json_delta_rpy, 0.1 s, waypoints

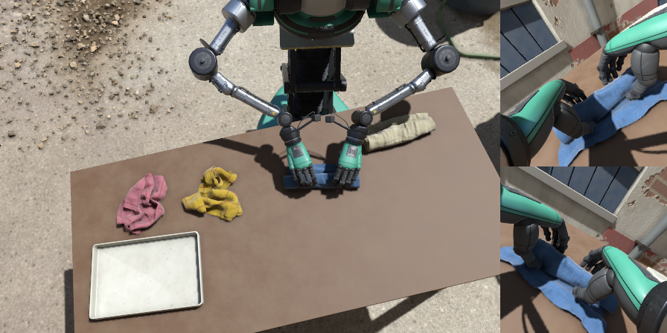R 587 -50 834, 34 28 -90, 90 17 39, 46, tips 15 17 124, 21 78 126, 4 77 125, -13 75 122, -28 79 110. L 590 39 830, 33 -25 -91, -91 18 -37, 48, tips 15 -15 124, 21 -78 125, 4 -79 125, -12 -79 122, -28 -78 111. Base. Camera 1152 -166 2154, -42 -7 -91, 0 100 -7

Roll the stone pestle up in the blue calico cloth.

{"right": {"position": {"x": 1.0, "y": -1.0, "z": -0.3}, "rotation": {"roll": -0.4, "pitch": 11.8, "yaw": -0.1}, "grip": 0.57, "thumb": {"thumb_x": -0.1, "thumb_y": -5.2, "thumb_z": 0.6}, "index": {"index_x": 0.0, "index_y": 2.8, "index_z": -0.2}, "middle": {"middle_x": 0.0, "middle_y": 4.0, "middle_z": 0.0}, "ring": {"ring_x": 0.0, "ring_y": 7.2, "ring_z": -0.5}, "little": {"little_x": 0.9, "little_y": 5.1, "little_z": -0.5}}, "left": {"position": {"x": 2.1, "y": 1.1, "z": 0.2}, "rotation": {"roll": 0.5, "pitch": 11.2, "yaw": 0.1}, "grip": 0.60, "thumb": {"thumb_x": -0.5, "thumb_y": 4.2, "thumb_z": 0.0}, "index": {"index_x": 0.0, "index_y": -5.0, "index_z": 0.0}, "middle": {"middle_x": 0.6, "middle_y": -5.1, "middle_z": -0.2}, "ring": {"ring_x": -0.4, "ring_y": -4.1, "ring_z": -0.9}, "little": {"little_x": 0.0, "little_y": -8.0, "little_z": -1.0}}, "base": {"forward": 0.7, "left": -0.1, "turn_left": 0.0}}
